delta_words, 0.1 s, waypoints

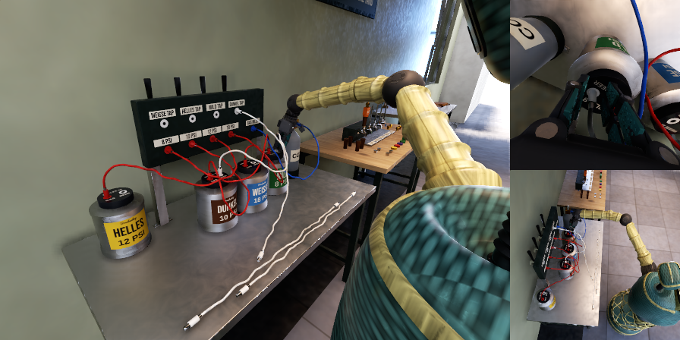R 131 391 1230, -28 95 14, -49 -1 -87, 32. Base. Camera 638, 0 39 92, 100 0 0

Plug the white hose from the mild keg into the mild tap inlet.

R right 19 up 58 near 19 tipaway 0 B500500500
